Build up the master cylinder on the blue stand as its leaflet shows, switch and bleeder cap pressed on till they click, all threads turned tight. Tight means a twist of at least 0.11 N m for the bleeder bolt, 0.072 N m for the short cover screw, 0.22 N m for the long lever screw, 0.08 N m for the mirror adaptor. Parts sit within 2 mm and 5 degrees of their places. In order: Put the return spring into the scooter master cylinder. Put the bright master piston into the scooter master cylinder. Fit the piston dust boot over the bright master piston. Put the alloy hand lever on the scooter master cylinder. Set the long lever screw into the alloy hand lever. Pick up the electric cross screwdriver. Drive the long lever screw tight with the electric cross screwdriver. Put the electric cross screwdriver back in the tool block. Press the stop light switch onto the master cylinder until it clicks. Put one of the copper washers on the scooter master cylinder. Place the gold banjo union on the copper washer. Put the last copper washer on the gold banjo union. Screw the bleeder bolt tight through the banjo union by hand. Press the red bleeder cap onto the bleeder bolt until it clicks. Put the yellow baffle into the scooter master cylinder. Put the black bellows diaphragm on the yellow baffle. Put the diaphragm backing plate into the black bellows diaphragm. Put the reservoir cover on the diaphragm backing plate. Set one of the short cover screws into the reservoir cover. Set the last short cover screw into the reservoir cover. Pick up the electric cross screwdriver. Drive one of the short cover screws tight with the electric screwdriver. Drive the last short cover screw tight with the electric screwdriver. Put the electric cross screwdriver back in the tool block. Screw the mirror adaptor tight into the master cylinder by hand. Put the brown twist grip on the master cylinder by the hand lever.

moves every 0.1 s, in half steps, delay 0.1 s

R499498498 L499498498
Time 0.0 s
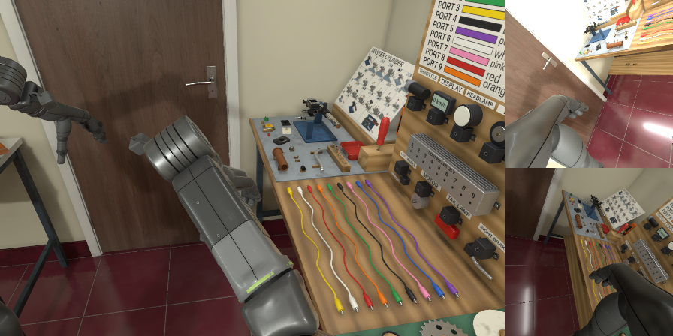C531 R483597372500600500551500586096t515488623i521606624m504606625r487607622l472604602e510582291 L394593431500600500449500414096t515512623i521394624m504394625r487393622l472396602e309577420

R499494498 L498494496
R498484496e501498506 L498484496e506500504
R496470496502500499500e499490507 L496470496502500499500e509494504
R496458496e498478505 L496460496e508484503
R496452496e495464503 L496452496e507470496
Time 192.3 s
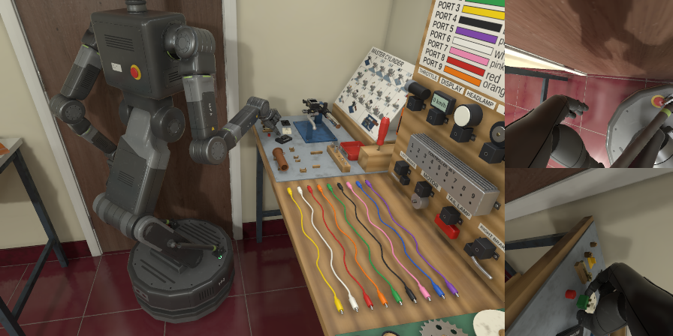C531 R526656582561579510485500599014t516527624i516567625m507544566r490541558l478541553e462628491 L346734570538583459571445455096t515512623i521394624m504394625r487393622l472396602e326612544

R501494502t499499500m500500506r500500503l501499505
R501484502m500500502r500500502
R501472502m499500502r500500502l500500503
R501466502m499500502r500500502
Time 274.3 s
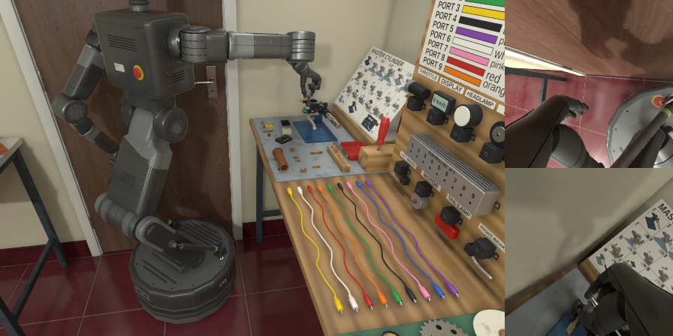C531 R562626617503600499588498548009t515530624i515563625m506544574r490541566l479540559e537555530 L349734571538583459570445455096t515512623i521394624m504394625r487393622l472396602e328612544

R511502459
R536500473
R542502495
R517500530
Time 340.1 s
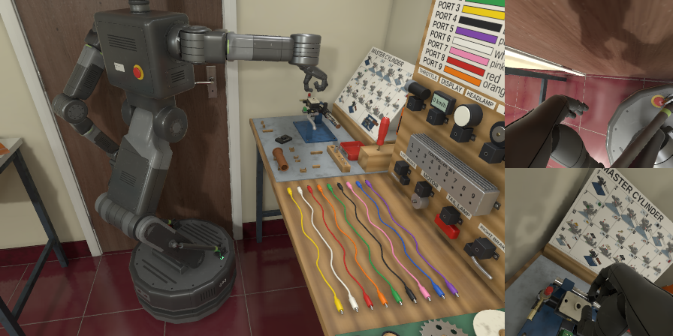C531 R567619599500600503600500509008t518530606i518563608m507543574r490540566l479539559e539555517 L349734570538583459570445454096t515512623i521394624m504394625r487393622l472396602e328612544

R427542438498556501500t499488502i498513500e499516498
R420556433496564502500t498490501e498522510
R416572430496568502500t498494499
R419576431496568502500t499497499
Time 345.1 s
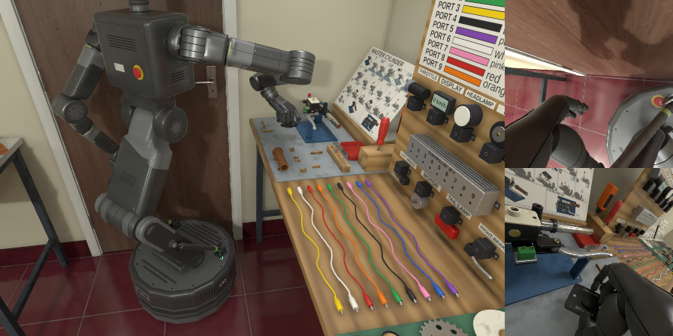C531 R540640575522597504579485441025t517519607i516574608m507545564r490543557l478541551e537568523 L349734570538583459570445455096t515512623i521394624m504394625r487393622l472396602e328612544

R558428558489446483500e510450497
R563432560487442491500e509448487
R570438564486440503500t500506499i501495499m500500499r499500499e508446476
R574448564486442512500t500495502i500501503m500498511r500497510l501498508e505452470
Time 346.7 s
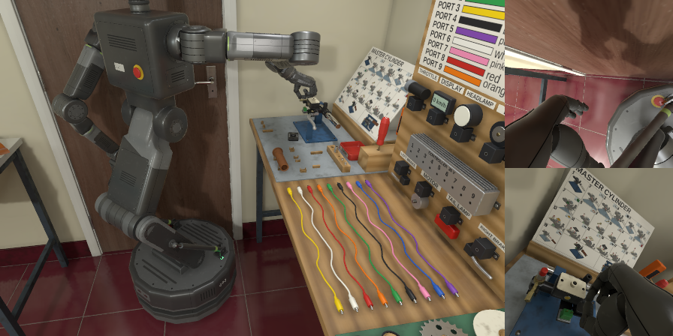C531 R558623592521598505598480494000t517536606i519554608m507543575r490540566l479539559e539554518 L349734570538583459570445455096t515512623i521394624m504394625r487393622l472396602e328612544

R437542469504502507500t499485500i498519499
R424562455508502512500t499485501i498517500
R427578447510502515500t499490501e496530466
R440584443511502517500t499494500i499505500e496526460
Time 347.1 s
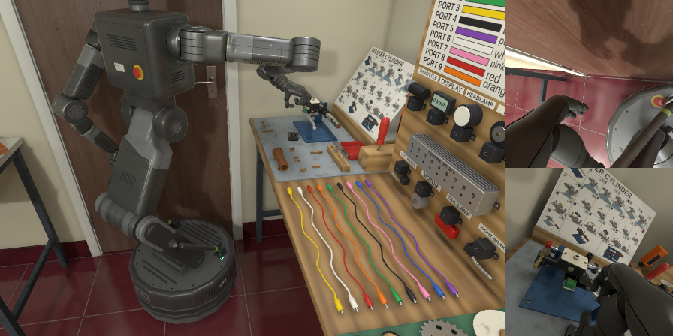C531 R544634583514599510599487492026t516519607i516576608m507543575r490540566l479539559e538560513 L349734570538583459570445454096t515512623i521394624m504394625r487393622l472396602e328612544

R461584448511502517500
R480576456510502515500
R500560469506502513500
R513542478504502509500
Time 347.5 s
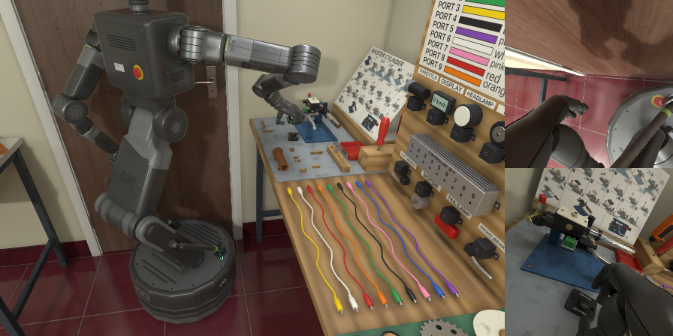C531 R539648575505599516599496491029t516516607i516577608m507543575r490540566l479539559e538563508 L349734570538583459570445455096t515512623i521394624m504394625r487393622l472396602e328612544

R515522490503500505500
hold
R501502502
hold
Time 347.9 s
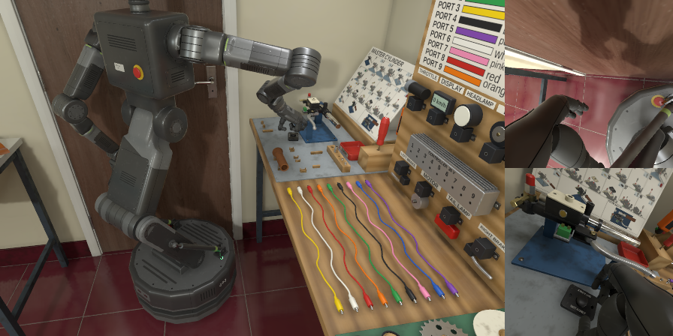C531 R541652573502598517600500490029t516516607i516577608m507543575r490540566l479539559e537565504 L349734570538583459570445455096t515512623i521394624m504394625r487393622l472396602e328612544

hold
R507512505
R513526507
R513532507500502500500
R508524507
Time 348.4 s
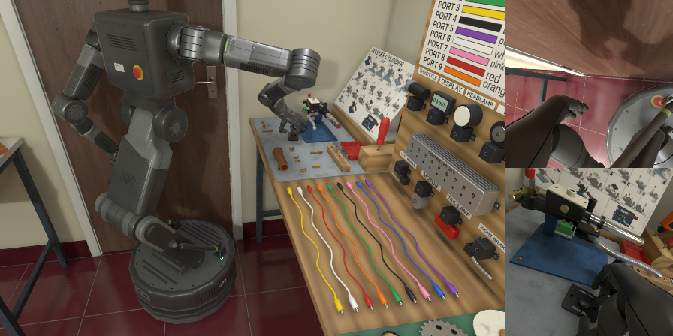C531 R543657573502599517600500490029t516516607i516577608m507543575r490540566l479539559e537566506 L349734570538583459570445454096t515512623i521394624m504394625r487393622l472396602e328612544

R503518505
R501514506e501502515
R500508504e501500511
hold
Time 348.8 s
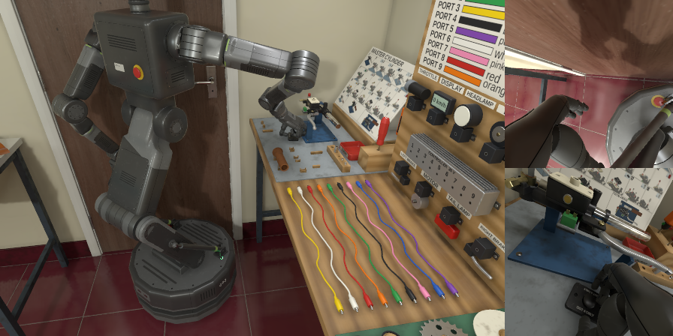C531 R543660574502598517599500490029t516516607i516577608m507543575r490540566l479539559e537567508 L349734570538583459570445454096t515512623i521394624m504394625r487393622l472396602e328612544

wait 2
Rt500502500i500497500
R501500502t501505500i501495500
R500500500i501495500
Rt500501500i500499500
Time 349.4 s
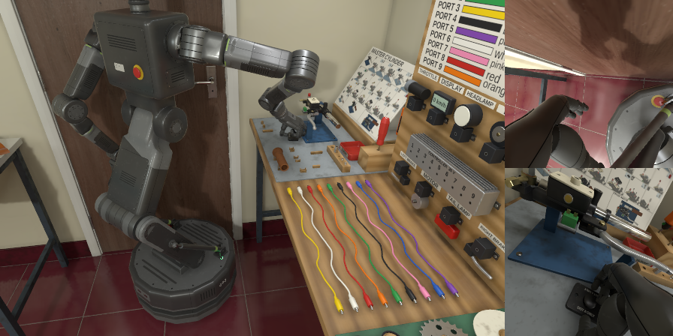C531 R543660574502598517599500489025t516518607i516574608m507543575r490540566l479539559e537567508 L349734570538583459570445454096t515512623i521394624m504394625r487393622l472396602e328612544

Rt500504499i500496499m500500498r500500499
Rm500500497r500500497l500500498
hold
Rt500504499m500500497r500500497l500500498
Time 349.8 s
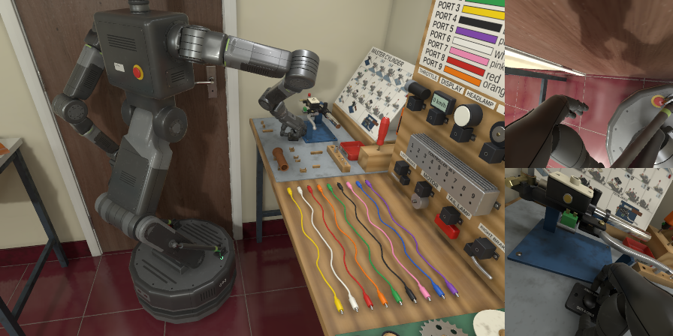C531 R543660574502598517599500489025t516519607i516574608m507543572r490540564l479539558e537567508 L349734570538583459570445455096t515512623i521394624m504394625r487393622l472396602e328612544

Rr500501498l500500498
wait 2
R500488500t500505499i501494499m500500499r500501499
R497474499
R490458498t500507498i501493497m500501498r500500498l500501499
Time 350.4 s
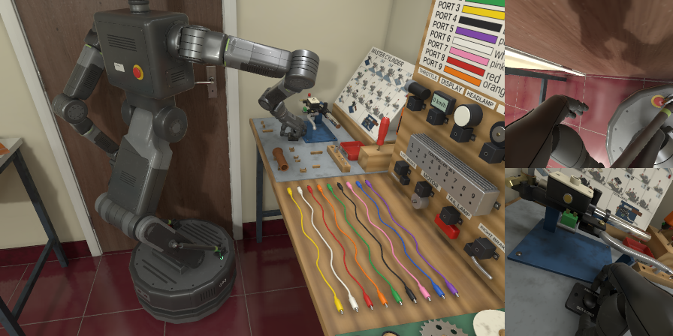C531 R543659573502599517599500489025t516519607i516574608m507543570r490541562l479539556e537567506 L349734570538583459570445455096t515512623i521394624m504394625r487393622l472396602e328612544

R480452501500498500500
R476444510500496500500t500509498i501492497m500500497r500500498l500501498
R477434521500494500500
R491422536500492500500t500510497i501490497m500500498r499501498l500500498e504470500
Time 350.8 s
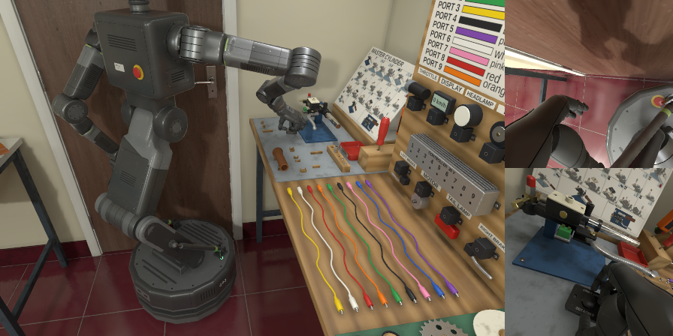C531 R539649574502598517600500491025t516519607i516574608m507544567r490541560l478541554e537563504 L349734570538583459570445454096t515512623i521394624m504394625r487393622l472396602e328612544

R509410545500488500500e505458502
R528406551500486500500t501511497i502489496m500501498r500501498l500501499
R539412552500484500500
R553420556500484500500
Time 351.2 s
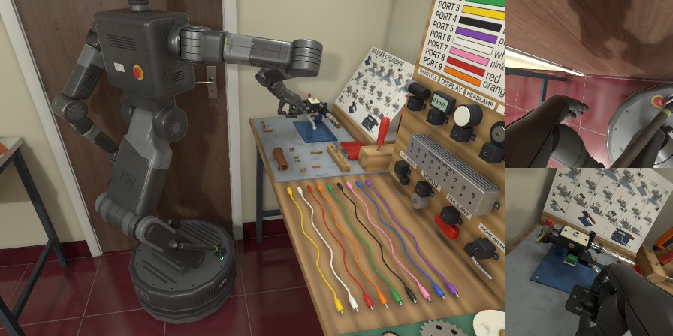C531 R541632582501598518600500499025t516519607i516574608m507545565r490542558l478541552e538556504 L349734570538583459570445455096t515512623i521394624m504394625r487393622l472396602e328612544

R564432557500484500500t501512496i502488495m500500499r500501499l501500499
R571452556502486499500
R573470553503486501500
R569496544503490501500e503494523
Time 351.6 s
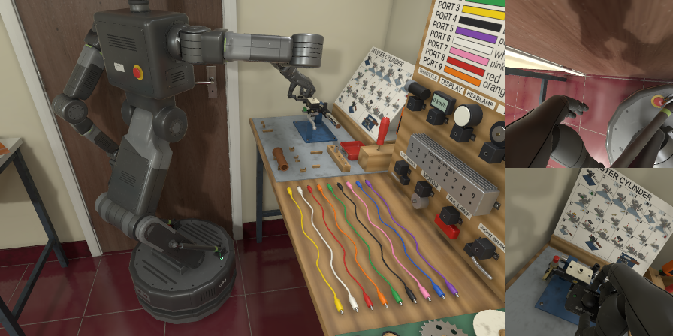C531 R554620593499598518600500509025t517520607i517574608m507545563r490543557l479541551e538552506 L349734570538583459570445455096t515512623i521394624m504394625r487393622l472396602e328612544

R564512535500492500500
R548522525
R533520517500496500500
R516512510502498499500
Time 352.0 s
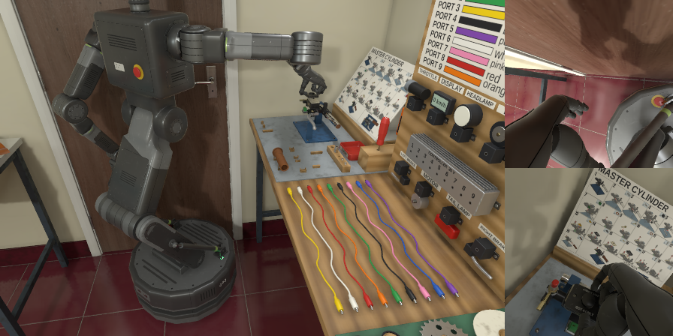C531 R565622599497598518599500514025t517520607i517574608m507545563r490543557l479541551e539553511 L349734570538583459570445455096t515512623i521394624m504394625r487393622l472396602e328612544

hold
hold
hold
R501500502513498500500
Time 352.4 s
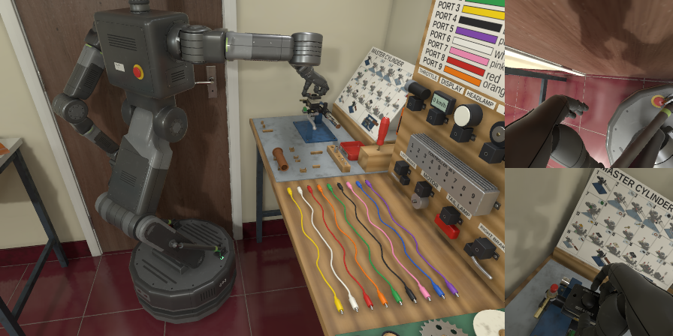C531 R566623599497598519599500515025t517520607i517574608m507545563r490543557l479541551e539553511 L349734570538583459570445454096t515512623i521394624m504394625r487393622l472396602e328612544

R500502500525498501500t499511496i502487495m500500499r499500499
R501502497530496501500
R499500498525496501500
R500498500515498499500
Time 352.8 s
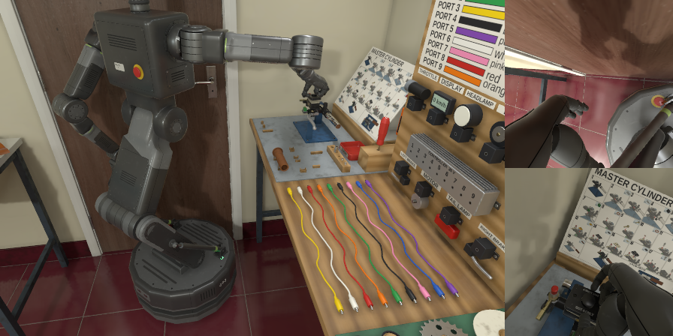C531 R567624599496594533599498517025t517520607i517574608m507545563r490543556l478541551e538555504 L349734570538583459570445454096t515512623i521394624m504394625r487393622l472396602e328612544

hold
R498498505502500499500
R500500504
hold
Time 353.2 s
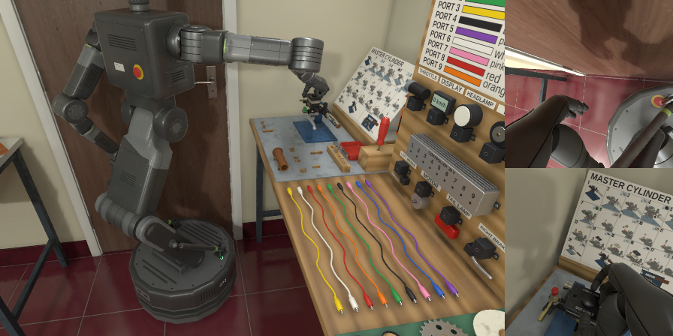C531 R566624600496592538598497517025t517520607i517574608m507545563r489543556l478541551e538556503 L349734570538583459570445455096t515512623i521394624m504394625r487393622l472396602e328612544

hold
R500506500501502502500
R501512502504502503500
R501518502
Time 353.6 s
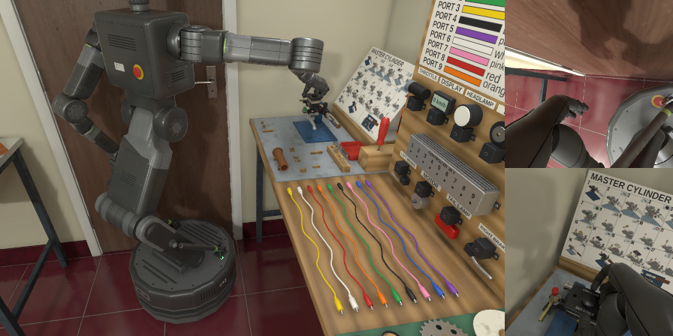C531 R566624599496592538599498517025t517520607i517574608m507545563r489543556l478541551e538556502 L349734570538583459570445454096t515512623i521394624m504394625r487393622l472396602e328612544

R499516503
R499514503
R499514503
hold
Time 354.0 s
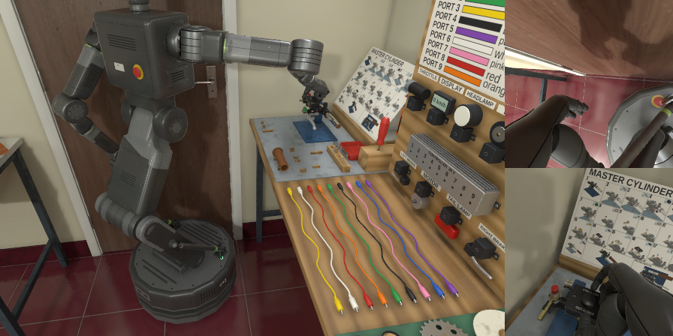C531 R567626600495592540599498516025t517520606i517575608m507545563r489543556l478541551e538557503 L349734570538583459570445454096t515512623i521394624m504394625r487393622l472396602e328612544

hold
hold
R501504502
R501500502
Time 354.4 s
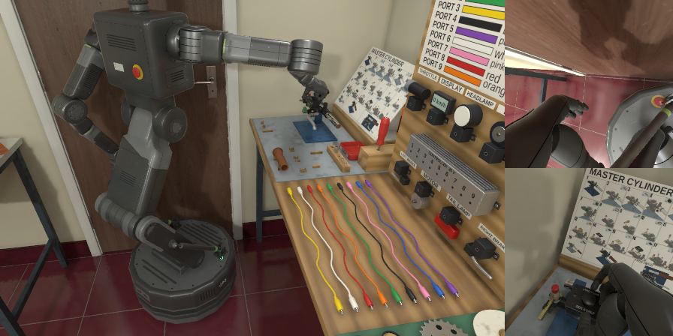C531 R567627600495592540599498516025t517520606i517575608m507545563r489543556l478541551e538557503 L349734570538583459570445455096t515512623i521394624m504394625r487393622l472396602e328612544

R499496503501500497500
R496496502504500494500
R496500502504500491500
R497506499505502493500
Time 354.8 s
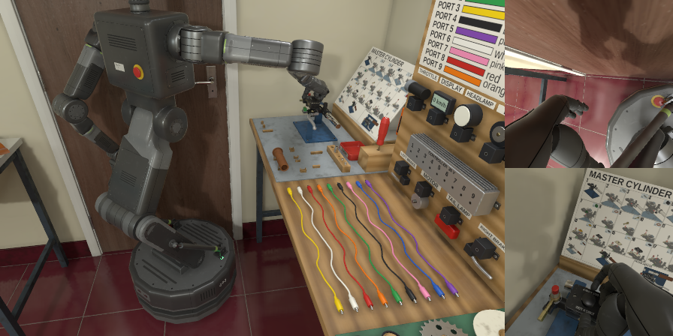C531 R566626600498591541598495516025t517520607i517575608m507545563r489543556l478541551e537557502 L349734570538583459570445454096t515512623i521394624m504394625r487393622l472396602e328612544

R498510501
R498514501
R499514503t498510498
hold
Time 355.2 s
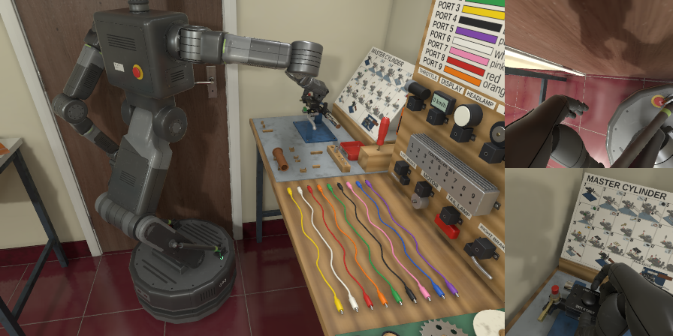C531 R566627600500590543599493515025t518521605i517575608m507545563r489543556l478541551e537558501 L348734570538583459570445454096t515512623i521394624m504394625r487393622l472396602e328612544

hold
R499506503
R499502503499500498500
R499498503501500497500
R499496503504500496500
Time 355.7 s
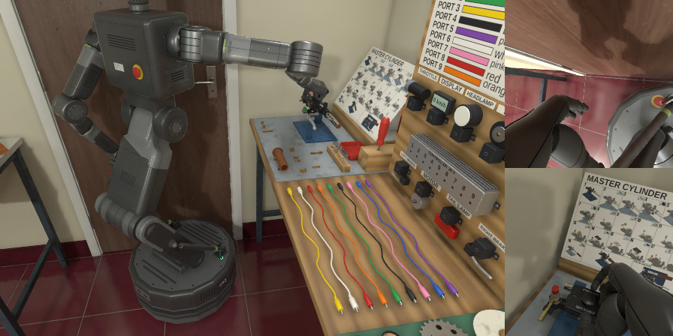C531 R566627600500590543599493515025t516520607i517574608m507545563r489543556l478541551e537558501 L349734570538583459570445455096t515512623i521394624m504394625r487393622l472396602e328612544

R498498501e500496496
R498504501504500498500
R499508503502500499500
R499512503
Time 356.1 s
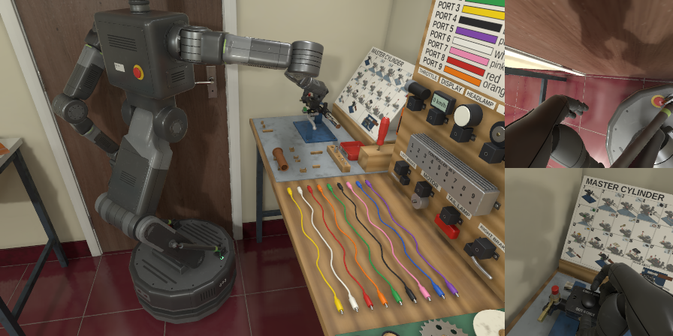C531 R566626600502589546598491515025t515519607i517574608m507545563r489543556l478541551e537558501 L349734570538583459570445454096t515512623i521394624m504394625r487393622l472396602e328612544

R499512503
hold
hold
R499504503499500498500
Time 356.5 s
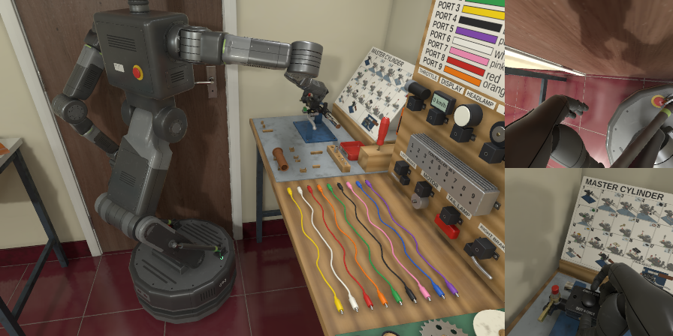C531 R566627600502589546598490515025t516519606i517574608m507545563r489543556l478541551e537558501 L349734570538583459570445454096t515512623i521394624m504394625r487393622l472396602e328612544

R499500503
R499496503501502502500
R502496504503504505500
R502500504504504507500
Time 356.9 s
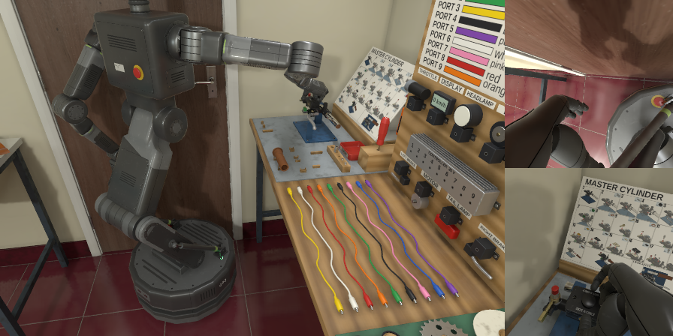C531 R566626600501589546599492514025t515519607i517574608m507545563r489543556l478541551e537558501 L349734570538583459570445455096t515512623i521394624m504394625r487393622l472396602e328612544

R502504504503504505500
R499508503t502512497
R499512503
hold
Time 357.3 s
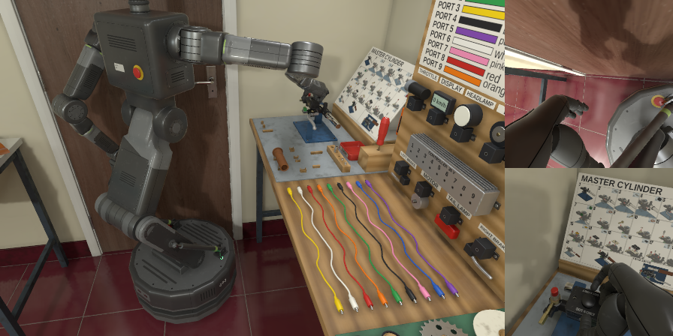C531 R567627600500588548599494512025t516519606i517574608m507545563r489543556l478541551e537558501 L349734570538583459570445454096t515512623i521394624m504394625r487393622l472396602e328612544

R500510504498500501500
hold
hold
R499502503
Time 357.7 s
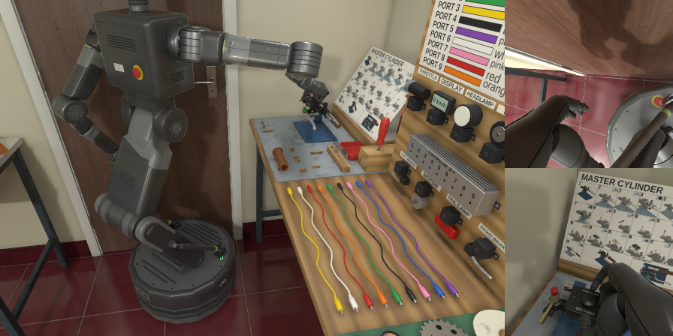C531 R567627600499588548599494512025t516519606i517574608m507545563r489543556l478541551e537558501 L349734570538583459570445454096t515512623i521394624m504394625r487393622l472396602e328612544

R499498503500500500500
R500498504502500499500
R502498504505500497500
R501504502
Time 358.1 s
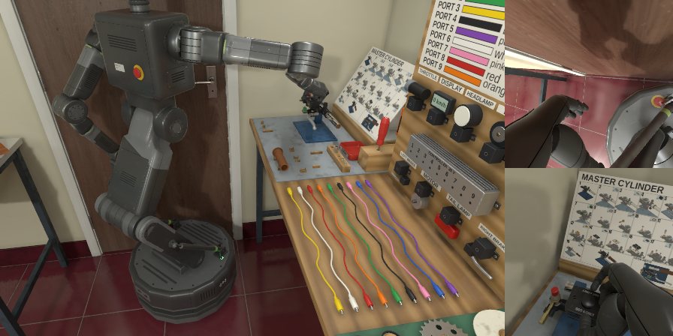C531 R567627600499588548599494512025t516519607i517573608m507545563r489543556l478541551e537558501 L349734571538583459570445455096t515512623i521394624m504394625r487393622l472396602e328612544

R503508501502500499500
hold
hold
hold
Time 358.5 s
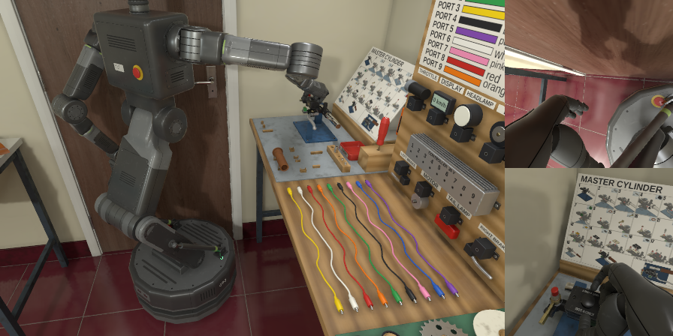C531 R567627600499587550599494513026t516519607i517574608m507545563r489543556l478541551e537559500 L348734570538583459570445455096t515512623i521394624m504394625r487393622l472396602e328612544

R502500504
R502496504500500500500
R502496504501498502500
R501500502504498503500
R501504502504498503500
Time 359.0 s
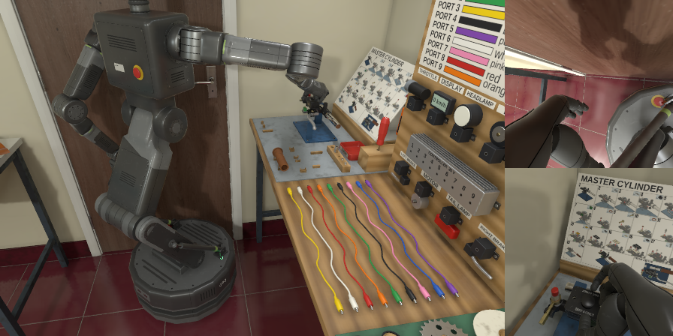C531 R567627600498587550599495513026t516519607i517573608m507545563r489543556l478541551e537559500 L349734570538583459570445455096t515512623i521394624m504394625r487393622l472396602e328612544

R501506502
hold
R502506504
hold
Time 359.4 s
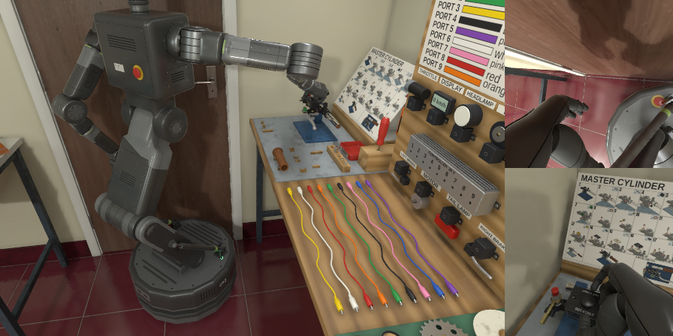C531 R567627600497586552599495514025t516519607i517573608m507545563r489543556l478541551e537559499 L349734570538583459570445454096t515512623i521394624m504394625r487393622l472396602e328612544

hold
R502500504
R501496502
R501496502503500501500
R502498499505498502500
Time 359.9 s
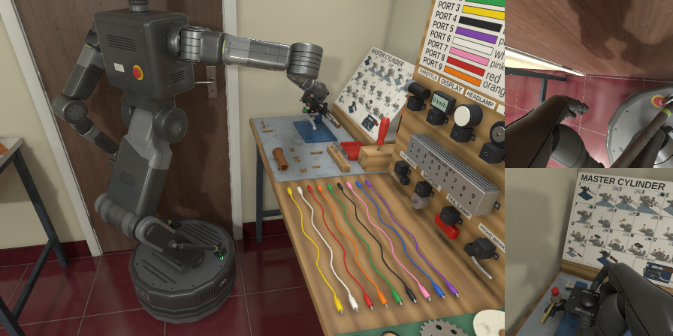C531 R567627600497586551599495514025t516519607i517573608m507545563r489543556l478541551e537559499 L349734570538583459570445455096t515512623i521394624m504394625r487393622l472396602e328612544

R502502499
R500506500
R501506502
hold
